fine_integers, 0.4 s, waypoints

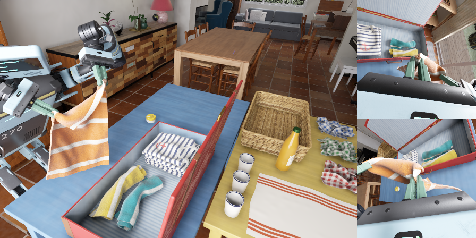R 486 -73 346, 65 46 -61, 14 -86 -49, 4. L 555 92 410, 57 -47 -68, -31 -88 35, 10. Base. Camera 1110 -463 740, -34 77 -54, 90 43 4
48604,-7301,34636,-24248,689,-9540,443,55496,9191,40955,25128,-2372,9194,1007,0,0,0

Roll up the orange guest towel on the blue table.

48605,-7209,34646,-24240,716,-9531,252,55500,9282,40948,25113,-2359,9188,571,-1310,5529,-9
